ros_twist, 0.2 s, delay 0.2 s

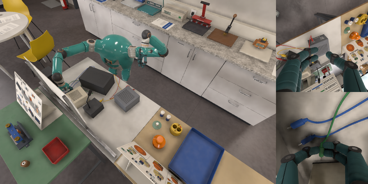R 646 -257 865, 0 1 -100, -82 57 1, 6, tips 0 -13 129, 12 10 130, -12 10 131. L 399 379 1157, 48 0 -88, 69 62 37, 19, tips 0 19 145, 12 -18 146, -12 -17 146. Base. Camera 1229 518 1931, -58 -11 -81, -23 97 3

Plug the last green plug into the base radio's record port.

right_twist: {linear: {x: -0.098, y: -0.013, z: 0.161}, angular: {x: 0.00, y: 0.00, z: -0.15}}
right_gripper: {position: 0.000}
right_thumb: {thumb_x: 0.000, thumb_y: 0.000, thumb_z: 0.000}
right_index: {index_x: 0.000, index_y: 0.000, index_z: 0.000}
right_middle: {middle_x: 0.000, middle_y: 0.000, middle_z: 0.000}
left_twist: {linear: {x: 0.000, y: 0.000, z: 0.000}, angular: {x: 0.00, y: 0.00, z: 0.00}}
left_gripper: {position: 0.019}
left_thumb: {thumb_x: 0.000, thumb_y: 0.000, thumb_z: 0.000}
left_index: {index_x: 0.000, index_y: 0.000, index_z: 0.000}
left_middle: {middle_x: 0.000, middle_y: 0.000, middle_z: 0.000}
cmd_vel: {linear: {x: 0.000, y: 0.000}, angular: {z: 0.00}}
